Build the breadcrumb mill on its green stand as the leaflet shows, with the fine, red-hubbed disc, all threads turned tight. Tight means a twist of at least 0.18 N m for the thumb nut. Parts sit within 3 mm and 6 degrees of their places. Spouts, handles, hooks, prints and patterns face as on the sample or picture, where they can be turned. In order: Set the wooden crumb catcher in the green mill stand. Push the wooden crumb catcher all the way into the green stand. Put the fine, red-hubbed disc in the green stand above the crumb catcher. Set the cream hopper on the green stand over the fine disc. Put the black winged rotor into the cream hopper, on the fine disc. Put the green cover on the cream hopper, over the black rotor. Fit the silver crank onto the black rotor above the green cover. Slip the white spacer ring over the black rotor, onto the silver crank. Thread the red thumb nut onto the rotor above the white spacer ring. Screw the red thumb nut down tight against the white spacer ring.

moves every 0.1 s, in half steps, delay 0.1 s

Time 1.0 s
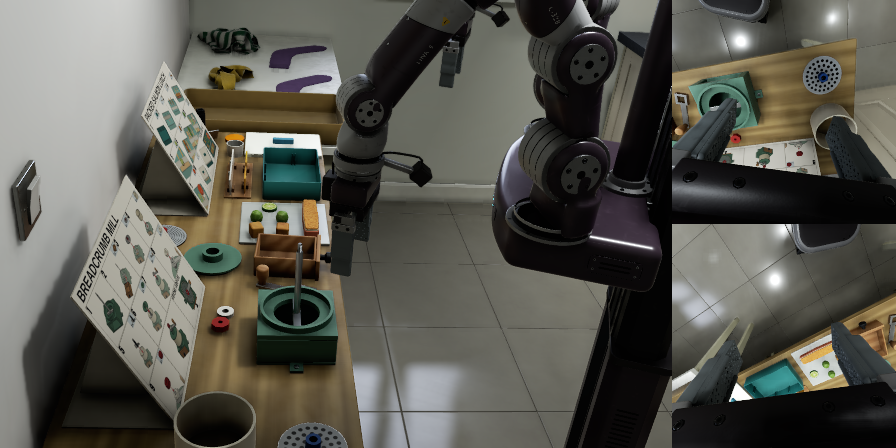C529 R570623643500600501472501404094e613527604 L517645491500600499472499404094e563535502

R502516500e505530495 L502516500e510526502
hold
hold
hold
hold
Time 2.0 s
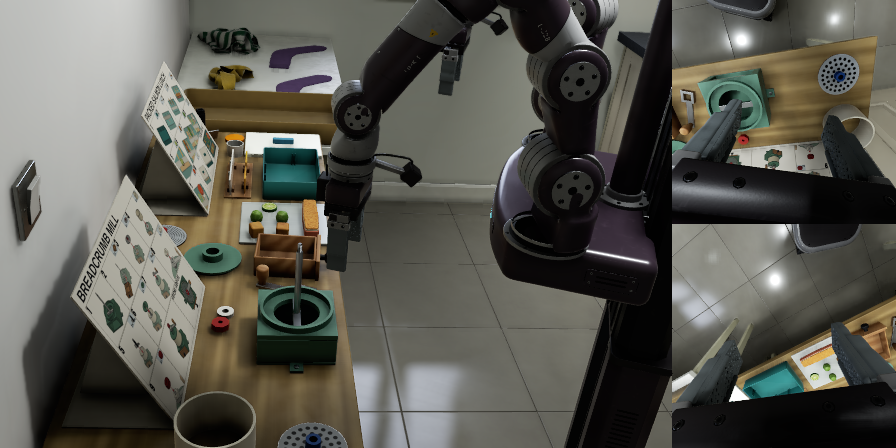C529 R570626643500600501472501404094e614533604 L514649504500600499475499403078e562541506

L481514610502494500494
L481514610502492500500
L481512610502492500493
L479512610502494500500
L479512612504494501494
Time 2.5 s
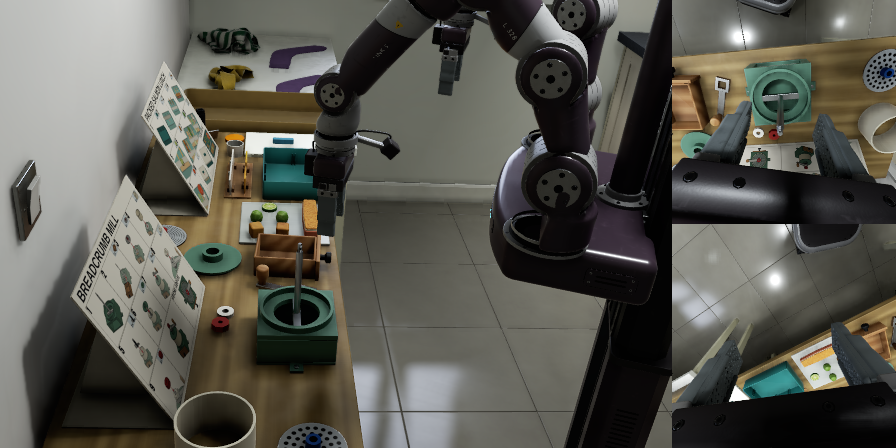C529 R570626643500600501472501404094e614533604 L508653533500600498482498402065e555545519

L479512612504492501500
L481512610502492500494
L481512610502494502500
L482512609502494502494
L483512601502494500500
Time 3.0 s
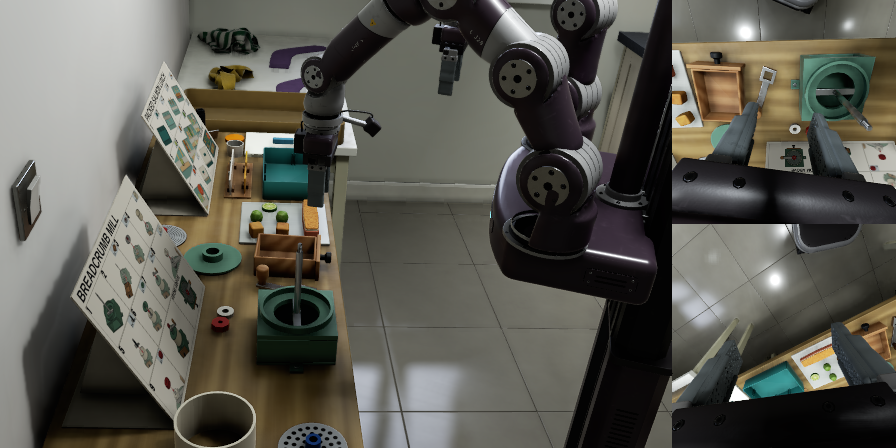C529 R570626644500600501472501404094e614533604 L502657563500600498488498401047e549553535

L484514589504494501497
L488520569504496501500
L492530549502496500500
L495544532502496500500
L496558518502494500500
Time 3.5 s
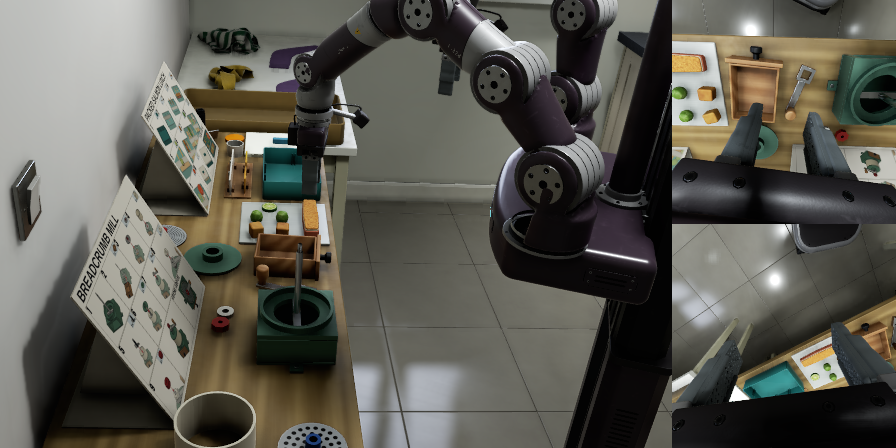C529 R570626644500600501472501404094e614533603 L499663583500600498493498400044e544564547

L498578508502494502500
L500594500502494502500
L500602498502494500500
L500600498502494500500
L500580498502494502500
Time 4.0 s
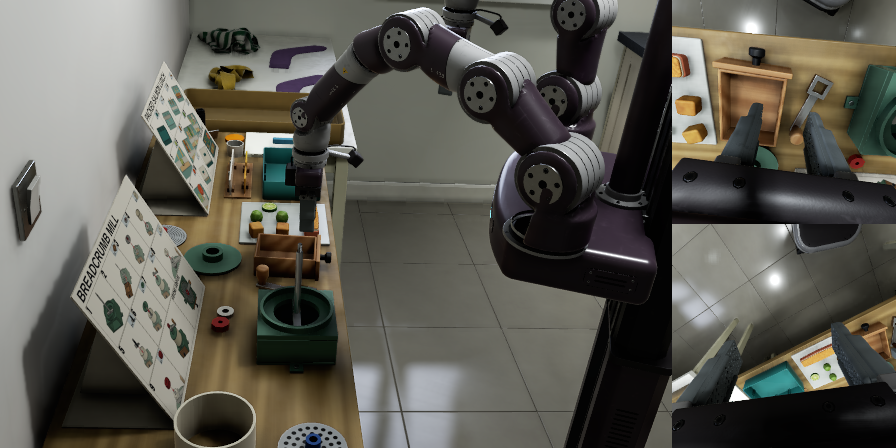C529 R570626644500600501472501404094e614533603 L498687585501600499498499400044e538578553

L503554496
L503526496
L503508496500500500500
hold
hold
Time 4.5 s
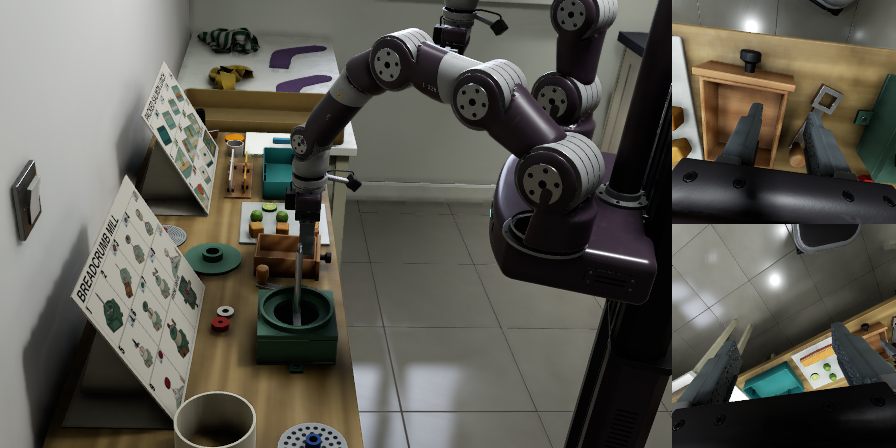C529 R570626644500600501472501404094e614533603 L499697584500600499500499400044e536588556

hold
hold
hold
L501496496
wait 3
L500516500502500500490
L498534500502500500488
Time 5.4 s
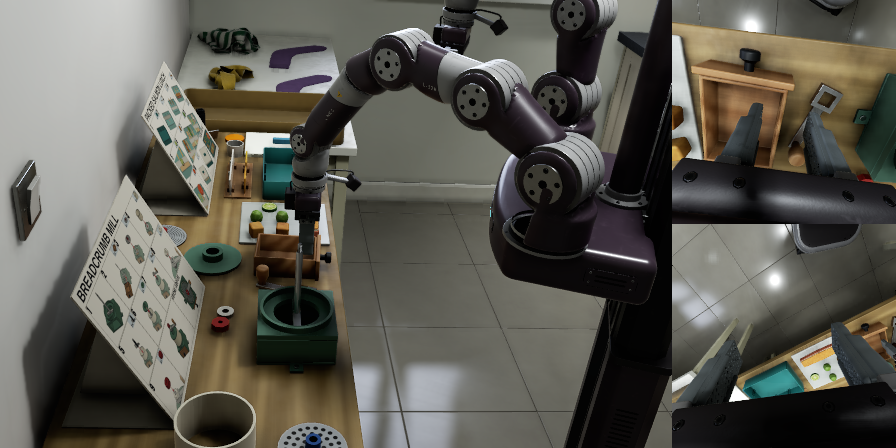C529 R570626644500600501472501404094e614533603 L499697584500600499500499400044e535587555

L498542498
L500542498
L500538498
L502530498
L502516498
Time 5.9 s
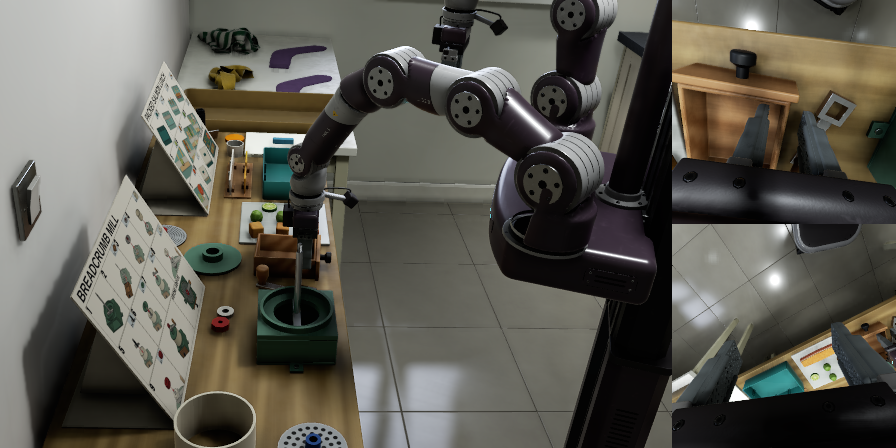C529 R570626644500600501472501404094e614533603 L498707584500600500500500400032e533596557

hold
hold
L500498498500500500468
hold
hold
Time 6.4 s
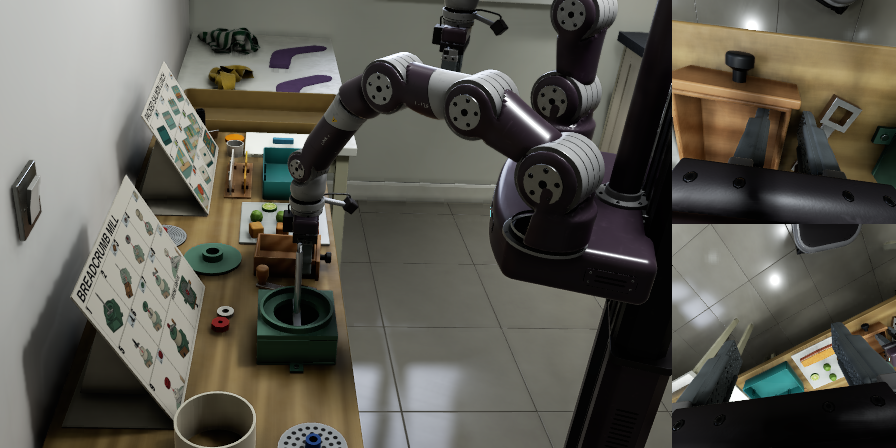C529 R570626644500600501472501404094e614533603 L498709584500600500500500400017e533598557

hold
hold
hold
L503476496502504500500
L504450493500510500500
L504430482500514500500
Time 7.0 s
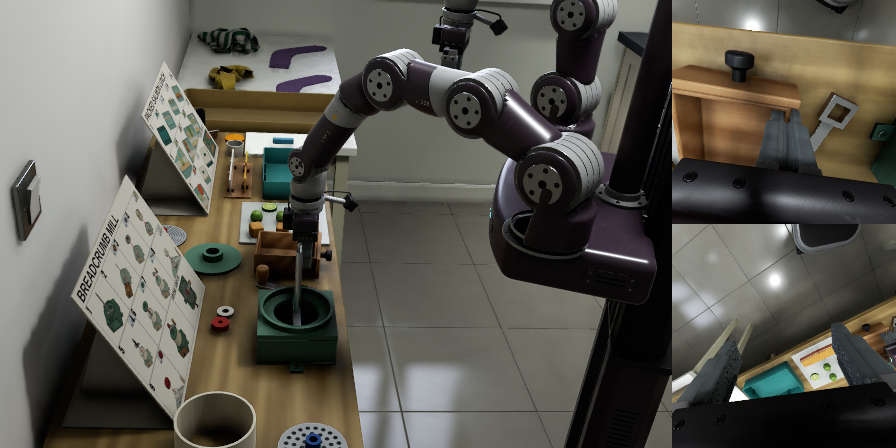C529 R570626644500600501472501404094e614533603 L498706584500600500498500400004e533596557

L506422471500516500500
L511420457500518500500
L512420443500518500500
L514420433500520500500
L514420431498520500500
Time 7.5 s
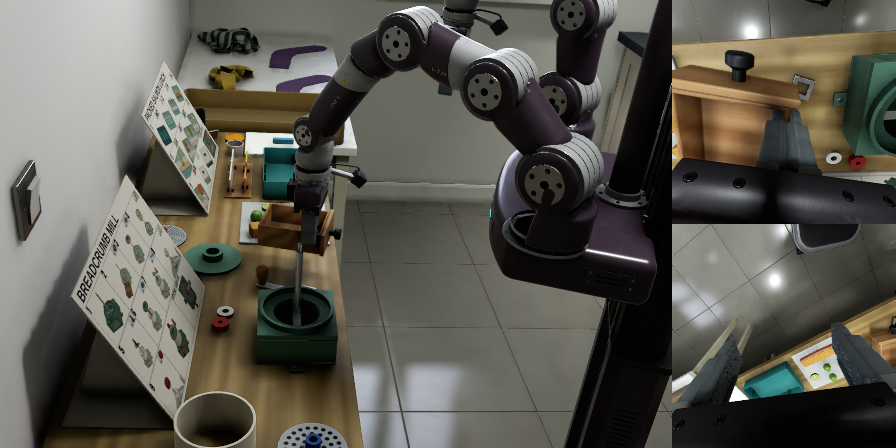C529 R570626644500600501472501404094e614533603 L500686574499600501482500402004e537577549

L517420430498520500500
L517420428498520498500
L515418428498520498500
L515418429498520500500
L515420429500520500500
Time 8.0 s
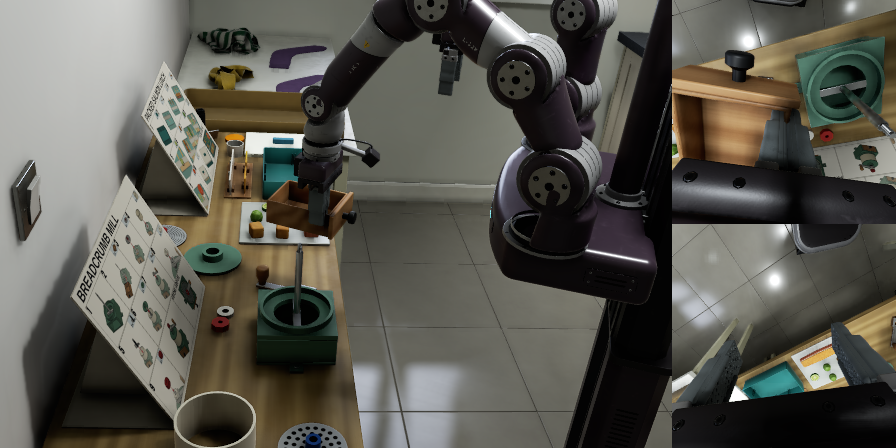C529 R570626644500600501472501404094e614533604 L504665556500600500464500407004e545558535

L517420430500522500500
L517420430498522500500
L515420429498520500500
L514422433498518498500
L515428438498518498500
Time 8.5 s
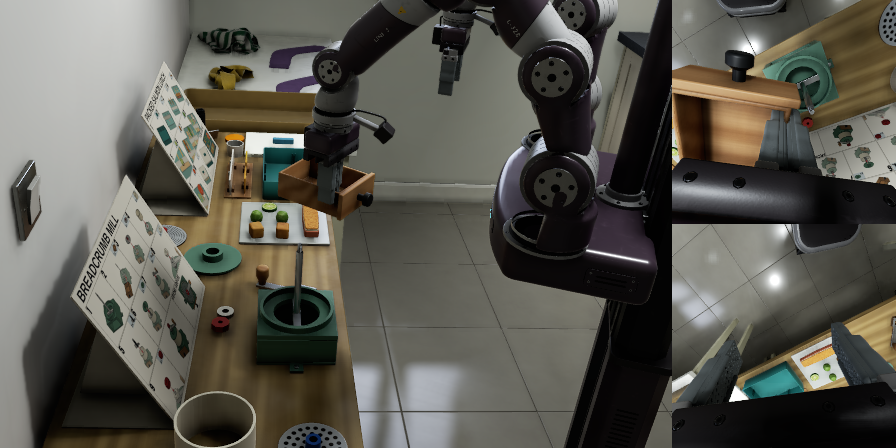C529 R570626644500600501472501404094e614533604 L508644537500600500446500416004e558544521

L510444451498514500500
L507460467500510500500
L504478482
hold
hold
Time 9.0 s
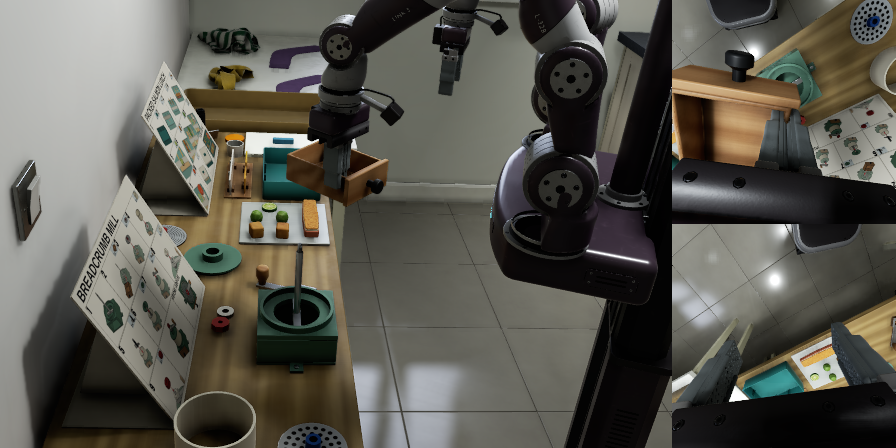C529 R570626643500600501472501404094e614533604 L509633528500600500439500421004e567539515

hold
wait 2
L504498499
hold
hold
L502498500
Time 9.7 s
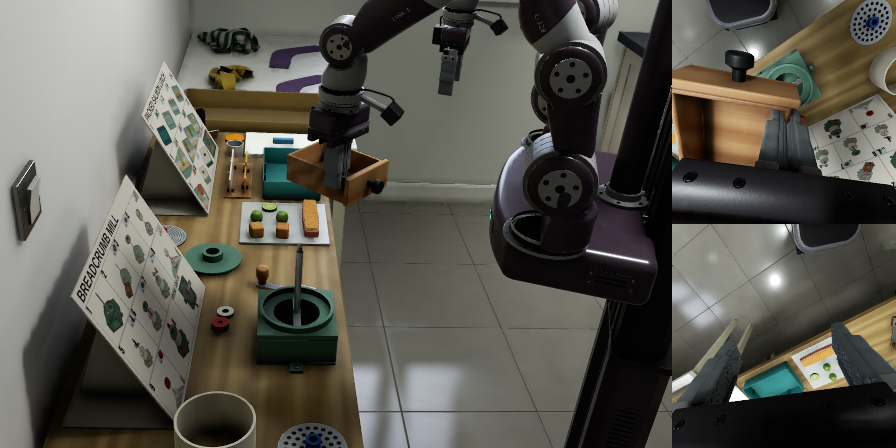C529 R570626644500600501472501404094e614533604 L510633528500600499439500421004e567539515

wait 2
B499498503
B497492512
B495482525
B493473539
B490465551
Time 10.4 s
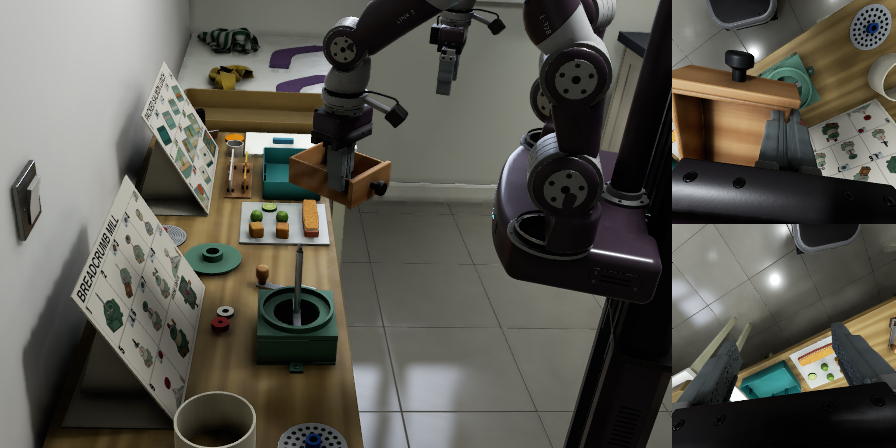C529 R568625644500600501476501403094e614533606 L512634526501600500442500419004e570539516

B488458560
B488453567
B488449573
B487448576
B486448576
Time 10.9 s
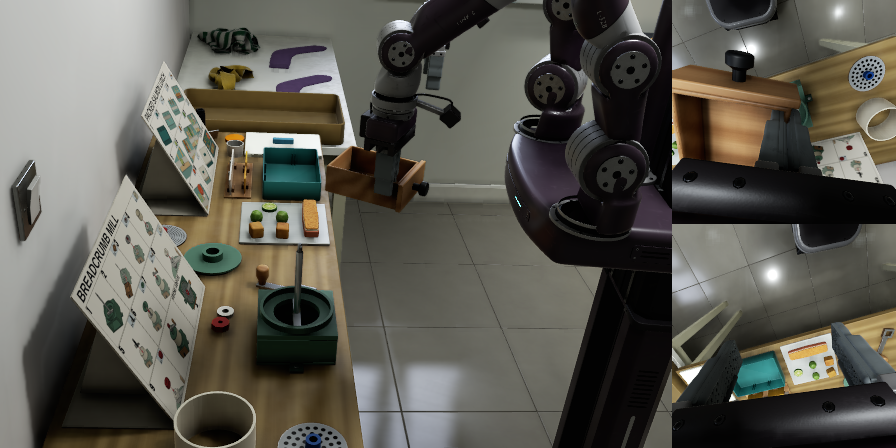C529 R560626651499600501498501400094e612533624 L532633524500600500462500408004e590539526

B487449573
B488452568
B489457561
B490464552
B492472540
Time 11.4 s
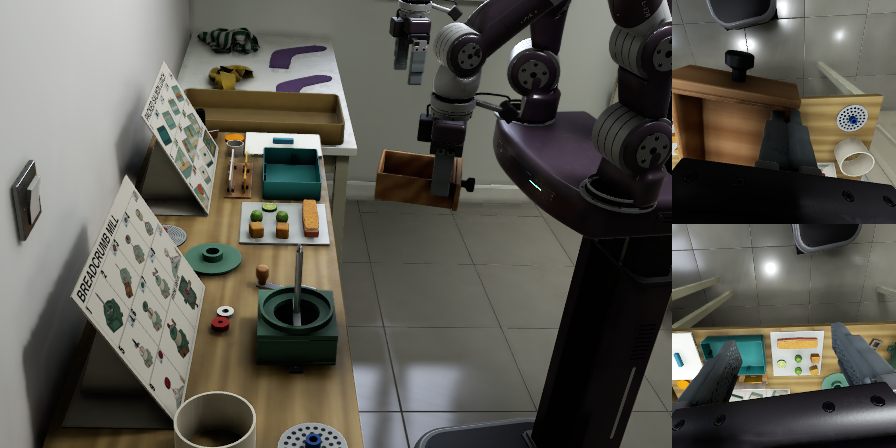C529 R547626657499600500525501403094e605533644 L554633527500600499487500401004e610539544

B495481528
B497491514
hold
hold
hold
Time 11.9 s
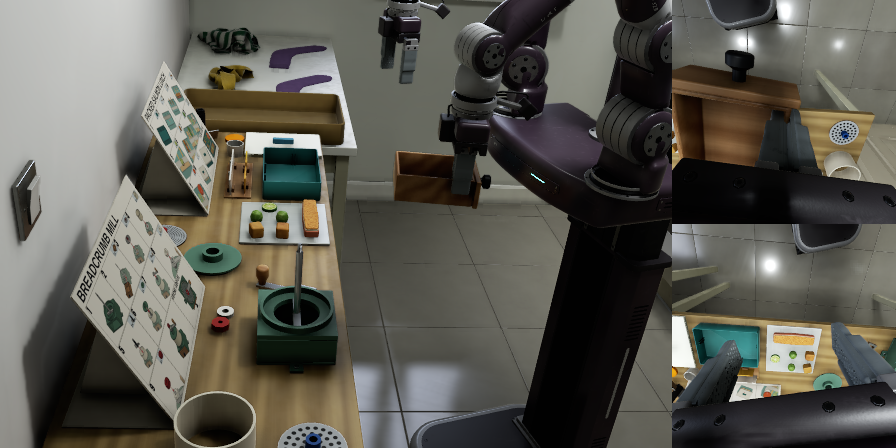C529 R542626657499600500533501406094e601533650 L561633528500600500496500400004e615539550

hold
hold
L498520502
L493546496
L486568491
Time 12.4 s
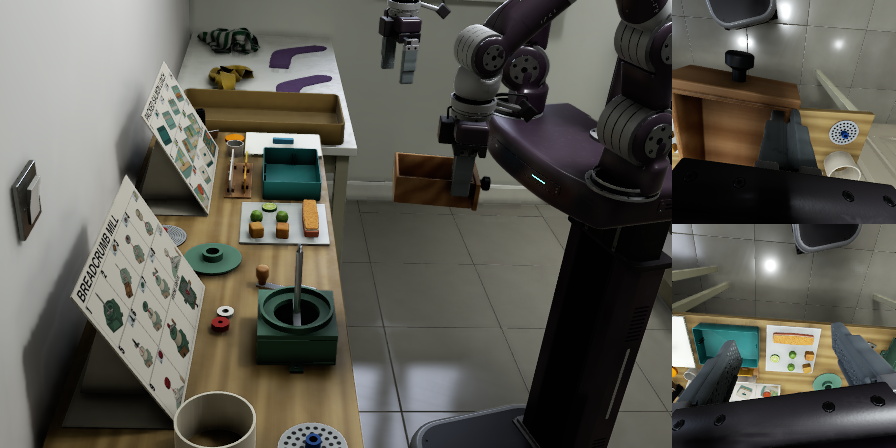C529 R543626657499600500533501406094e601533650 L560635528501600500496500400004e614539550

L480584490
L480594490
L479598492
L479598492
L479596492
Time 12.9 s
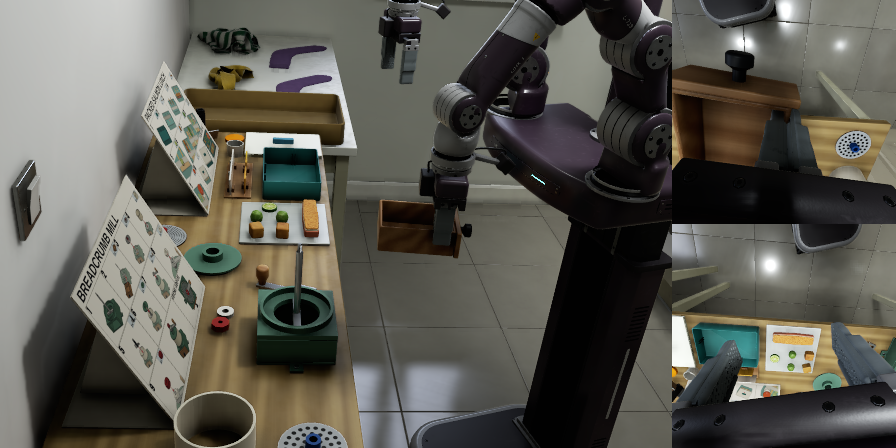C529 R542626657499600501533501406094e601533650 L555658526501600500496500400004e598549544

L480596490
L480598490
L478598489
L479596492
L481590492
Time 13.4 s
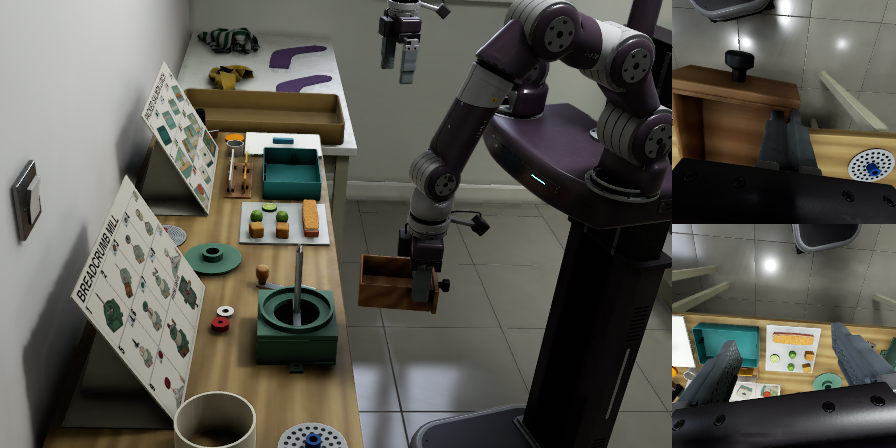C529 R542626657499600500533501406094e601533650 L549685523501600500496500400004e582568537

L483582492
L489564496
L496544497
L500522500
L500504500500500500500
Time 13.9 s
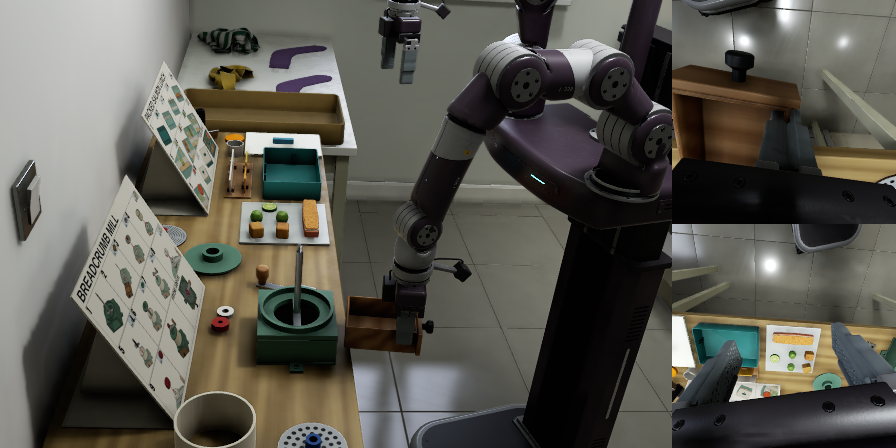C529 R542626657499600501533501406094e602533650 L546706522501600500496500400004e574585534

hold
hold
L495500497
L487500495
L485500495
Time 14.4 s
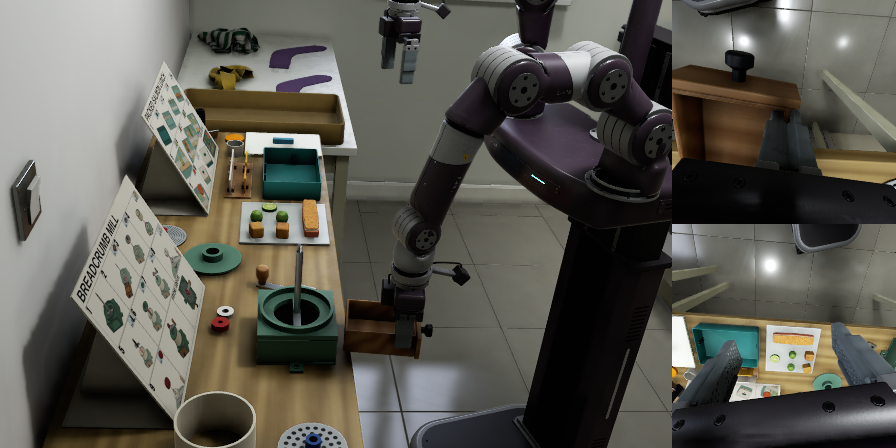C529 R543626657499600501533501406094e601533650 L545707521501600500496500400004e573587534

L486500497500502502500
L490500500
L494498501
L496500501
L496502499
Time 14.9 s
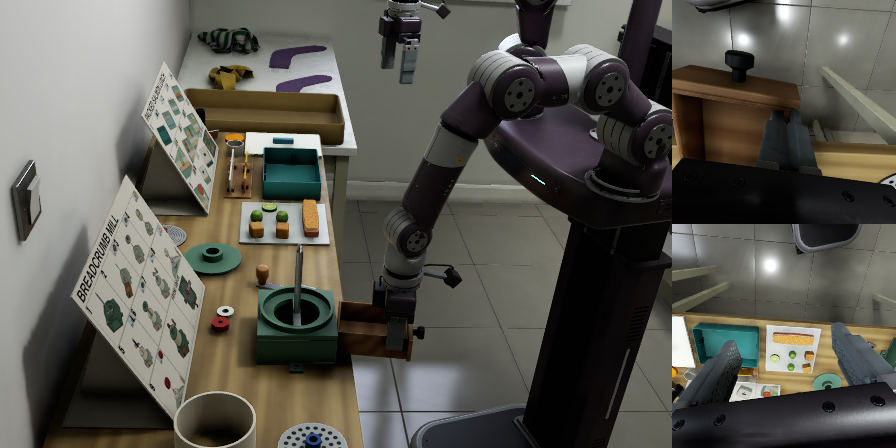C529 R543626657499600501533501406094e601533650 L541707520501600500495500400004e572588534

L497502495
L496498491500498500500
L489496494
L482496498500496500500
hold
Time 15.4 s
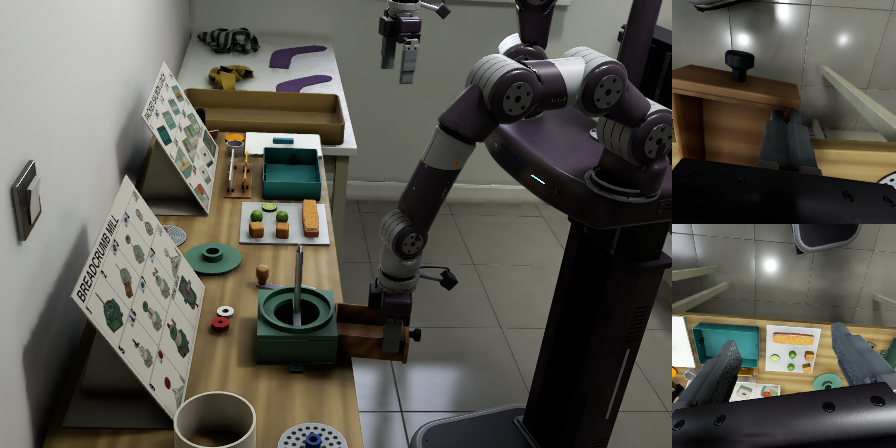C529 R543626657499600501533501406094e601533650 L539708519501600500495500400004e572590533

L496498497
hold
hold
L493498505500488500500
L483498513500482500500
